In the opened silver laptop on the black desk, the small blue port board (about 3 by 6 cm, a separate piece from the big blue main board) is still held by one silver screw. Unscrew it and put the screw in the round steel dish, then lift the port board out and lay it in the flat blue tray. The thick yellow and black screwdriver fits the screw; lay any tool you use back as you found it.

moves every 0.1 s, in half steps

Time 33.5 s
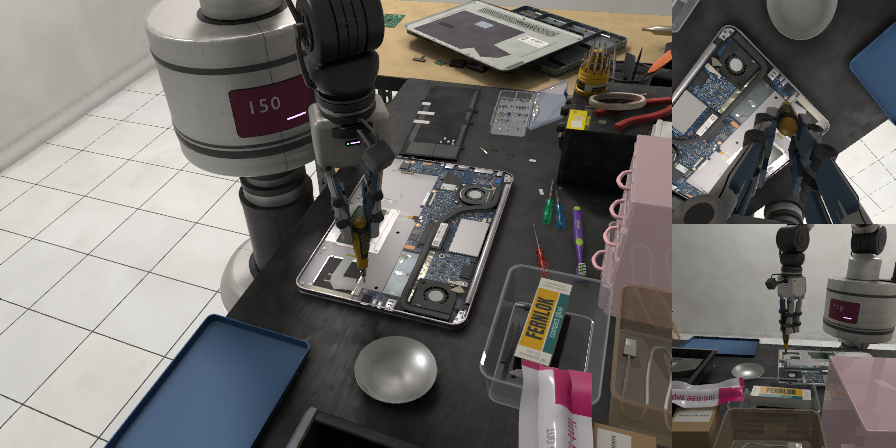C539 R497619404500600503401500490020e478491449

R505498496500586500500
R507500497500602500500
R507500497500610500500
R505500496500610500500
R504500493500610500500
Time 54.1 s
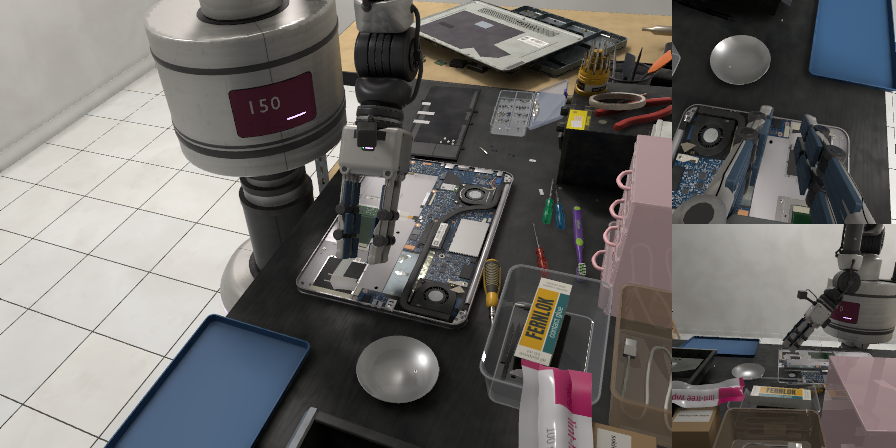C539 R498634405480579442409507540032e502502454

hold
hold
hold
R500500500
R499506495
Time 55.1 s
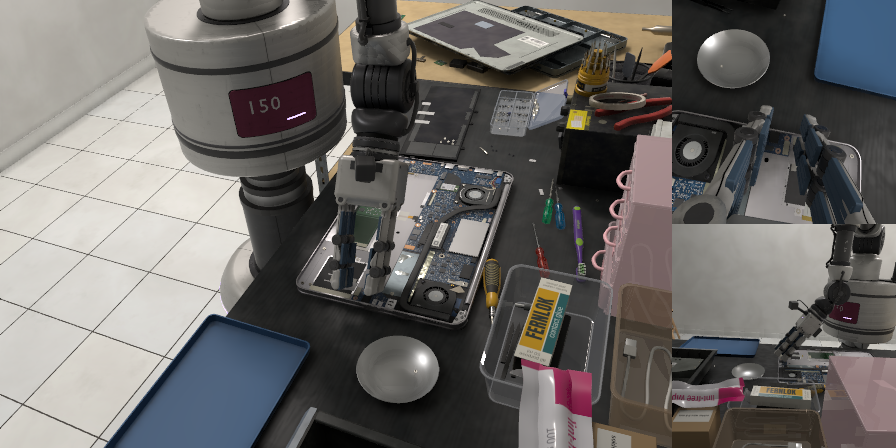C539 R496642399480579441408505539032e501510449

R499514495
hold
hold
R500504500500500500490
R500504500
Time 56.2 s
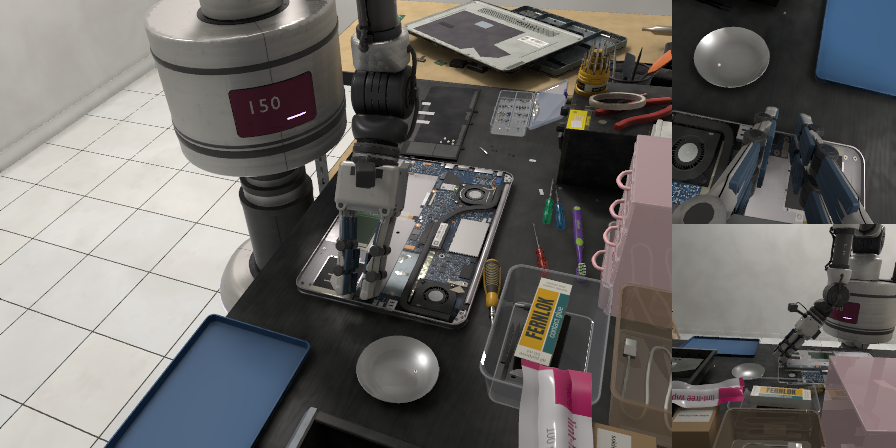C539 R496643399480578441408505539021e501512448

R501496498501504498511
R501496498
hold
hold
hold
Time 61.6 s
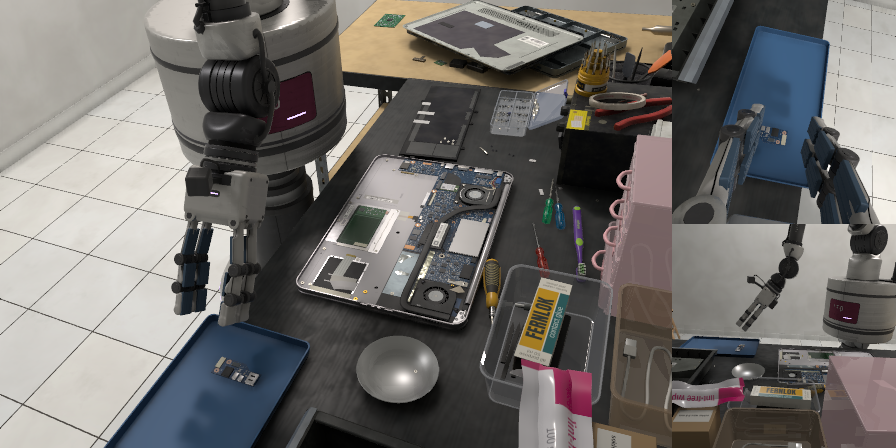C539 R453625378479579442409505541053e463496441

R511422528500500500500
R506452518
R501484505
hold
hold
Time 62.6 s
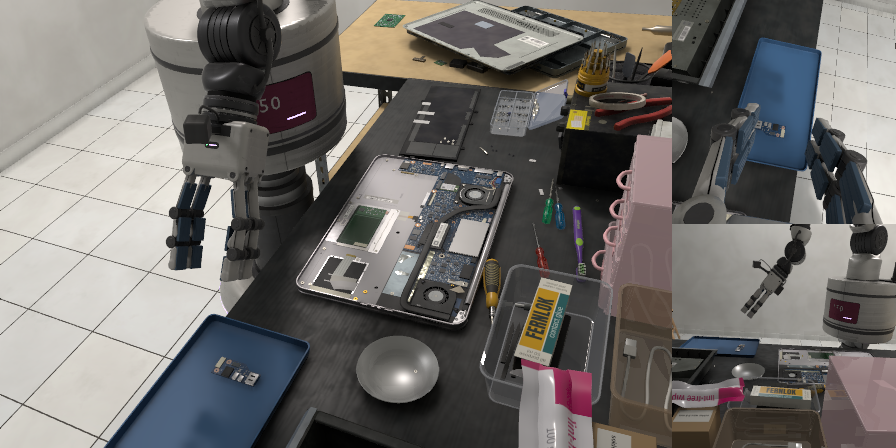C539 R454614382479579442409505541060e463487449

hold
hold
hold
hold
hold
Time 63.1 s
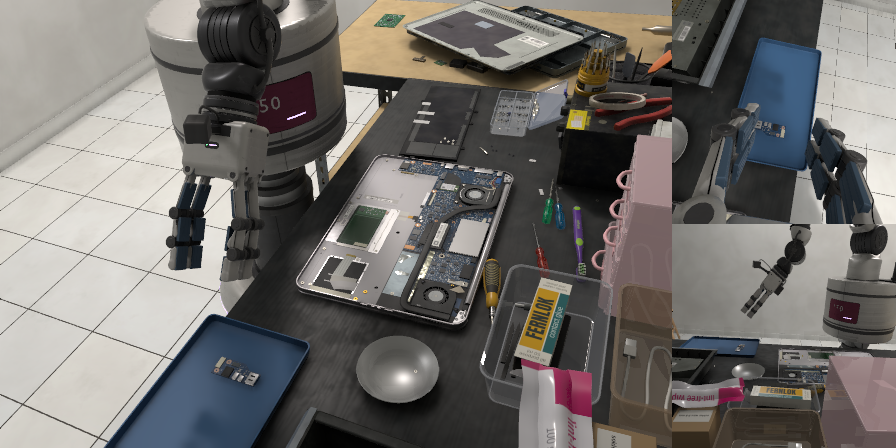C539 R454614382479579442409505541060e463487449

done
